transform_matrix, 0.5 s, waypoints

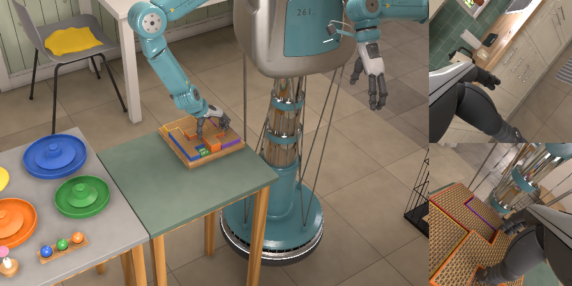R 99 -332 55, -2 -2 -100, -24 97 -1, 73, tips 16 4 125, 21 91 126, 4 92 125. L 472 -27 413, 0 0 -100, -100 0 0, 96, tips 15 12 123, 21 -106 124, 4 -106 125. Base. Camera 1440 -773 1237, -71 24 -66, 31 95 1
right matrix: -0.970 -0.244 -0.015 0.099 -0.244 0.970 -0.017 -0.332 0.019 -0.013 -1.000 0.055; gripper: 0.073; thumb: 0.016 0.004 0.125; index: 0.021 0.091 0.126; middle: 0.004 0.092 0.125
left matrix: 0.001 -1.000 0.000 0.472 -1.000 -0.001 0.000 -0.027 0.000 0.000 -1.000 0.413; gripper: 0.096; thumb: 0.015 0.012 0.123; index: 0.021 -0.106 0.124; middle: 0.004 -0.106 0.125
base: 0.000 0.000 0.000

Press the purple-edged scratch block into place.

right matrix: -0.969 -0.247 -0.015 0.099 -0.246 0.969 -0.015 -0.333 0.018 -0.011 -1.000 0.055; gripper: 0.077; thumb: 0.015 0.001 0.124; index: 0.021 0.094 0.125; middle: 0.004 0.094 0.125
left matrix: 0.001 -1.000 0.000 0.472 -1.000 -0.001 0.000 -0.028 0.000 0.000 -1.000 0.413
